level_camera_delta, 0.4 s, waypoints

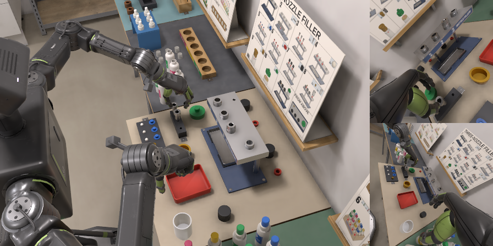R -75 834 578, 0 100 -1, 56 1 83, 72, tips 15 3 125, 24 90 126, 6 90 126, -10 40 66, -22 39 59. L -78 1022 1025, 0 100 0, -100 0 -2, 38, tips 15 -20 124, 24 -73 125, 6 -73 125, -10 -40 66, -21 -39 59. Base. Camera 1151, -4 74 67, 100 5 0

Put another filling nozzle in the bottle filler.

R500500499500500501501t500500500i500500500m500500500r500500500l501500500 L492517509500500499499t500500500i500500500m500500500r500500500l500500500 B500500500
